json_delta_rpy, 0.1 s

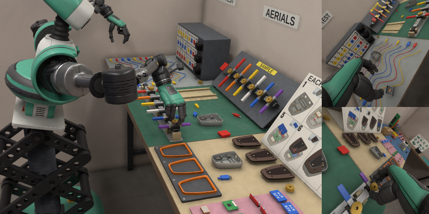R 464 -287 74, 0 0 -100, 36 -93 0, 20, tips 15 30 124, 24 64 125, 6 65 125, -10 43 56, -22 42 51. L 399 500 173, 0 1 -100, -90 43 0, 50, tips 15 -14 125, 24 -79 125, 7 -80 125, -10 -40 66, -21 -39 59. Base. Camera 65 -1384 670, 27 86 -42, 96 -28 4

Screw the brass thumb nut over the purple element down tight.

{"right": {"position": {"x": -0.3, "y": -1.0, "z": 0.4}, "rotation": {"roll": 0.0, "pitch": 0.0, "yaw": 11.2}, "grip": 0.24, "index": {"index_x": 0.2, "index_y": 2.2, "index_z": 0.4}, "middle": {"middle_x": 0.0, "middle_y": 1.8, "middle_z": 0.3}}}
